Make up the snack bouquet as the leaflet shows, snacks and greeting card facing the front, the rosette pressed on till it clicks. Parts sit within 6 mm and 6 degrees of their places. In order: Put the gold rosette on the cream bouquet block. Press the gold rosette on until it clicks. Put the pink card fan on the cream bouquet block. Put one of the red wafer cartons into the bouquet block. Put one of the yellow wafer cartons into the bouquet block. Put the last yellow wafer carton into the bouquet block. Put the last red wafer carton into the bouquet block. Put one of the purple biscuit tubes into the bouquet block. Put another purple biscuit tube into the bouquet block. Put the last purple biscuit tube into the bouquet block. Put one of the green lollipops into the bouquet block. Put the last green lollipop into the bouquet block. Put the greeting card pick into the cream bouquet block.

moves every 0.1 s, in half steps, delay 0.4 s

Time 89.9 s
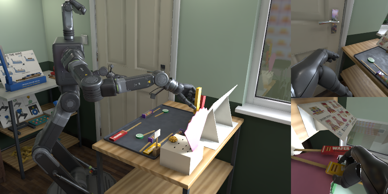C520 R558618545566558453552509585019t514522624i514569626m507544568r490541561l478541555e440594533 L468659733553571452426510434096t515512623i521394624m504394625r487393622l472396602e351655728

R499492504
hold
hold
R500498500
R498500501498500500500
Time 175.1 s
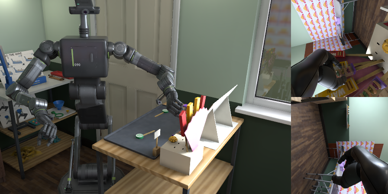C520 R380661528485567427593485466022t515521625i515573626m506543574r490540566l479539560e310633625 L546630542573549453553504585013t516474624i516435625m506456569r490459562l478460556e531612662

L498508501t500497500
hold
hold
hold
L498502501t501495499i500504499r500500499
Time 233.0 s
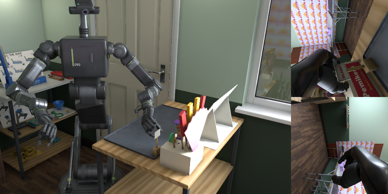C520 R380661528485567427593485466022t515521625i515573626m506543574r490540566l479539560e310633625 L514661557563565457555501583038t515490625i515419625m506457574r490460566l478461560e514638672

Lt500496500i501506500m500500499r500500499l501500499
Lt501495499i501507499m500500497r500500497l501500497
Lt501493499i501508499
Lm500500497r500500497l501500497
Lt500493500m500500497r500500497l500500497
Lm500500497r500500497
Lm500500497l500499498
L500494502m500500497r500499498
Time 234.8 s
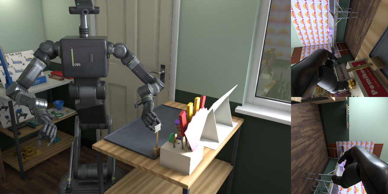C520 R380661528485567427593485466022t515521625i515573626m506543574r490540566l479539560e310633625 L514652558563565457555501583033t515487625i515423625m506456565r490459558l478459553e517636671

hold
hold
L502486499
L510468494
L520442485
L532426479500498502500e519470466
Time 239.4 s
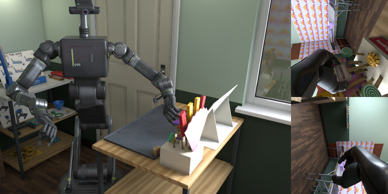C520 R380661528485567427593485466022t515521625i515573626m506543574r490540566l479539560e310633625 L540640545565565460554499584033t516488624i515423625m506456565r490458558l478459553e524624659

hold
L498502501
L498512501
L497526503
L497534503
L498536501
L498532501t500493500
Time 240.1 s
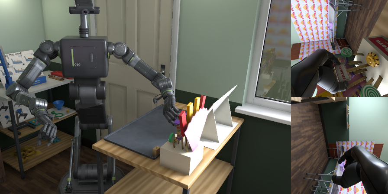C520 R380661528485567427593485466022t515521625i515573626m506543574r490540566l479539560e310633625 L540641545565565460554499584033t516488624i515423625m506456565r490458558l478459553e524624659

L498522501
L497512503t500495500i501505500
Lt500498500i500502500
Lt501500500i500499500
Lt501501500i500499500
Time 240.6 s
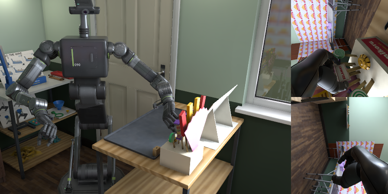C520 R380661528485567427593485466022t515521625i515573626m506543574r490540566l479539560e310633625 L540649545565565460554499584034t516488624i515423625m506456565r490458558l478459553e522627660

Lt500502500i500498500
Lt500503500i500498500
Lt500505500i500494500m500500501r500500501l500500501
Lt499503500i500494500m500501505r500501504l500502503
Lt499501500m500500506r500501505l501502503
Lm500500506r500501505l501501503
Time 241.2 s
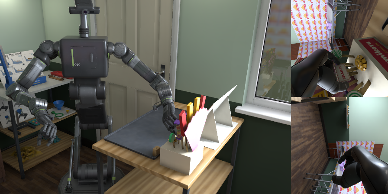C520 R380661528485567427593485466022t515521625i515573626m506543574r490540566l479539560e310633625 L540651545565565460554499584037t516490624i515421625m506456565r490458558l478459553e521627660

Lm500500504r500501503l501501502
Lr500500502l500500502
Lm500500502r500500502l500500502
Lm500500501
Ll500500501
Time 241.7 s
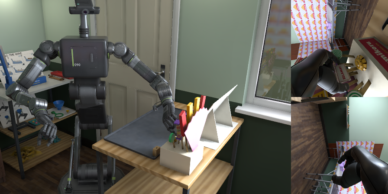C520 R380661528485567427593485466022t515521625i515573626m506543574r490540566l479539560e310633625 L540651545565565460554499584043t515493624i515415625m506456572r490459564l479461557e521627660

Ll500500501
L495494503
L490488506
L481478512
L470466519
L461454525t500505500i500494500
L455442530t500508500i500491500
L455432530e507494506
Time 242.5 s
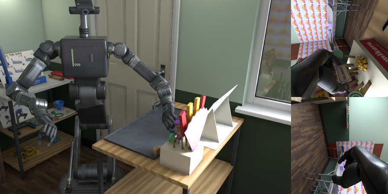C520 R380661528485567427593485466022t515521625i515573626m506543574r490540566l479539560e310633625 L539650545565565460554499584042t515493624i515414625m506456574r490459566l478461560e522627660

L458428528
L465442524
L475454518
L485474511
hold
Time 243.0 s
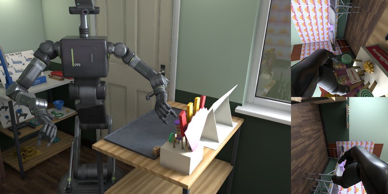C520 R380661528485567427593485466022t515521625i515573626m506543574r490540566l479539560e310633625 L529637552565565460554499584054t515500624i515406625m506456574r490459566l478461560e523626663

hold
hold
hold
hold
L497496503
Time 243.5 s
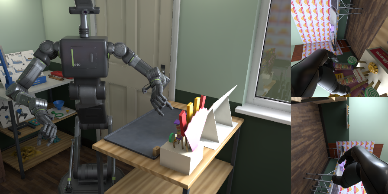C520 R380661528485567427593485466022t515521625i515573626m506543574r490540566l479539560e310633625 L525629555565565460554499584054t515500624i515406625m506456574r490459566l478461560e525624663

hold
hold
hold
hold
hold
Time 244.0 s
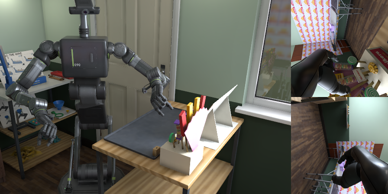C520 R380661528485567427593485466022t515521625i515573626m506543574r490540566l479539560e310633625 L525629555565565460554499584054t515500624i515406625m506456574r490459566l478461560e525624663

hold
hold
hold
hold
hold
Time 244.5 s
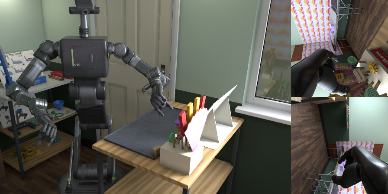C520 R380661528485567427593485466022t515521625i515573626m506543574r490540566l479539560e310633625 L525629555565565460554499584054t515500624i515406625m506456574r490459566l478461560e525624663

done
